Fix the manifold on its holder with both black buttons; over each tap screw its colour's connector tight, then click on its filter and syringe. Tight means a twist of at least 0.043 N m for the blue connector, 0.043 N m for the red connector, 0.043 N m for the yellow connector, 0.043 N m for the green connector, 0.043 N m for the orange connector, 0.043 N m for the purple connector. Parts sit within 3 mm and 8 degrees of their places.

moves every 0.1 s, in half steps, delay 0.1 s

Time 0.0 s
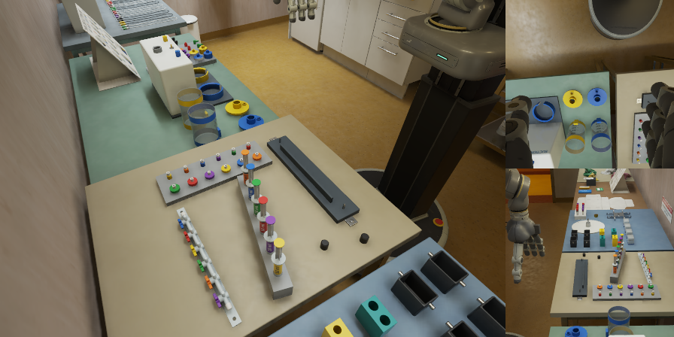C545 R526570497500600500534500406152t500408676i530590678m500590678r470590678e611459468

hold
B505500500
B516500500
B531500500
B544500500
B552500500
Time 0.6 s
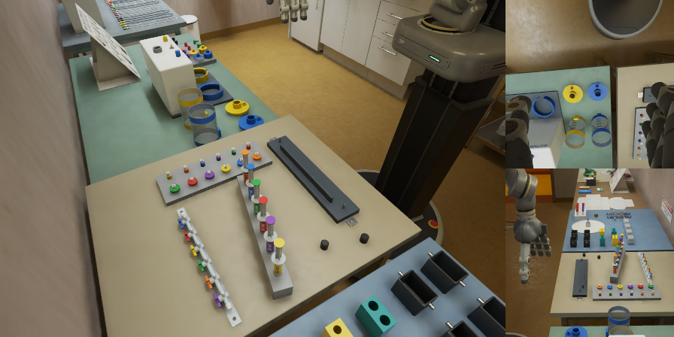C545 R518569494500600500535500406152t500408676i530590678m500590678r470590678e605459466

B555500500
B552500500
B545500500
B534500500
B519500500
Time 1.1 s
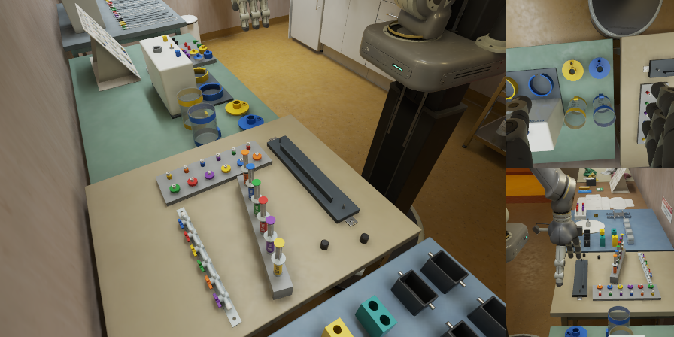C545 R491570484500600500535500406152t500408676i530590678m500590678r470590678e578459456

hold
hold
hold
hold
hold
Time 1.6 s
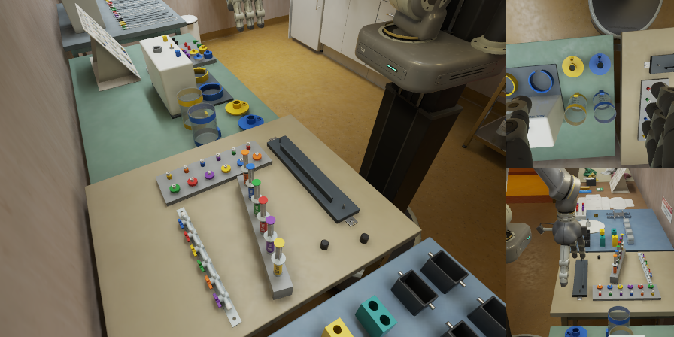C545 R489570483500600500535500406152t500408676i530590678m500590678r470590678e574459455

hold
hold
hold
hold
Ri500505498r500505498
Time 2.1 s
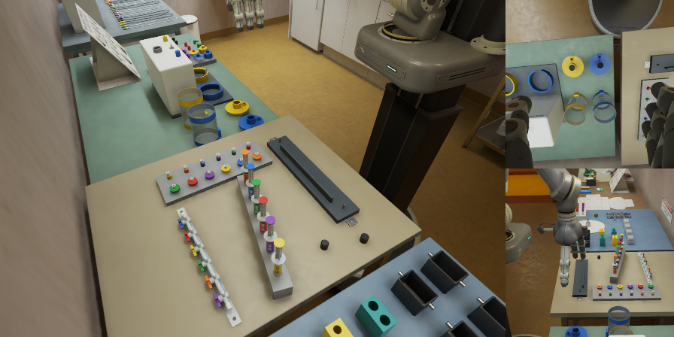C545 R489570483500600500535500406152t500408676i530590678m500590678r470590678e574459455

Ri500516492r500516492
Ri500522488r500522488
Ri500523486r500523486
Ri500516489r500516489
Ri500513490r500513490
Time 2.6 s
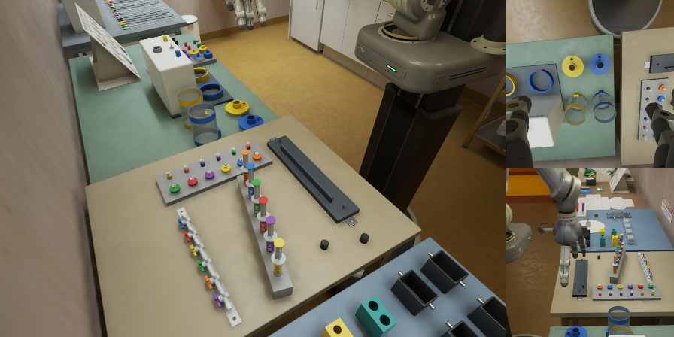C545 R489570483500600500535500406152t500407676i530614665m500590678r470614665e574459455

hold
Ri500505496r500505496
R500498500t500503500m500497500
R499486494t500512500i500501499m500489500r500501499
R498472484m500489500
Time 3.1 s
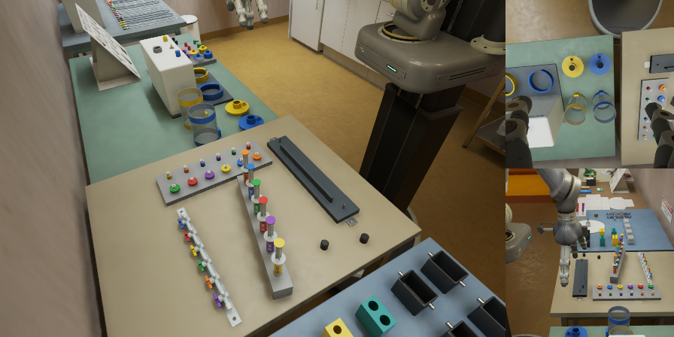C545 R489568483500600500534500406150t500412677i530624657m500585679r470624657e574459455

R496466462500498500500t500510499m500490499
R494470436t500508499m500490499
R489480411500498500500t500507500m500489500
R485488392500496500500t500507500m500488500
R484494382500496500500t500507500m500488500
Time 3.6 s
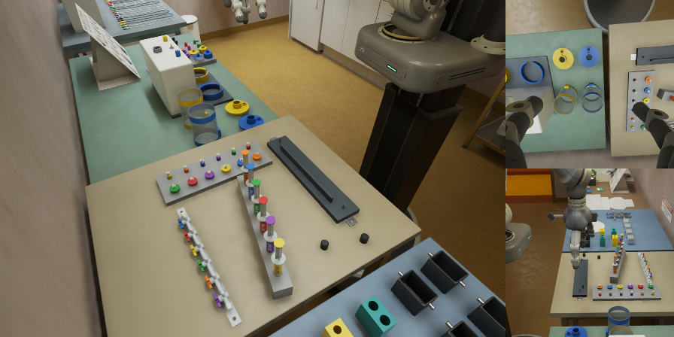C545 R486561463500600500537500407119t500425676i530625657m500567678r470625657e578458452

R486498379500496500500t500507500m500488500
R486500379498496499500t500508500m500488500
R486502379498496499500t500508500m500488500
R484500379500496500500t500509500m500488500
R486500379499496502500t500509500m500488500
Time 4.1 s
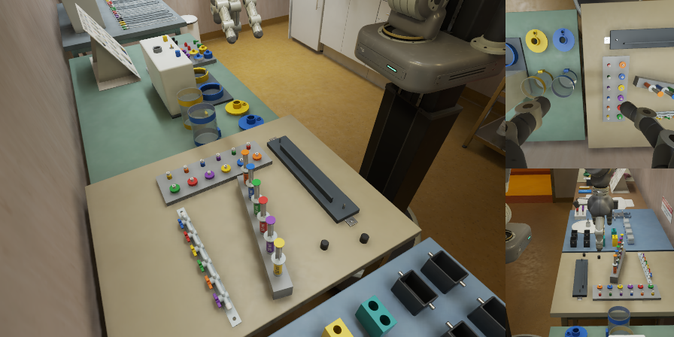C545 R482561429500600501540501408090t500436676i530625657m500549678r470625657e574460444

R486500379497496501500t500510500m500495500
R485500380498494499500t500510500m500495500
R484500379t500510500m500496500
R485502378499496502500t500510500
R486500379499496502500t500511500e472528444
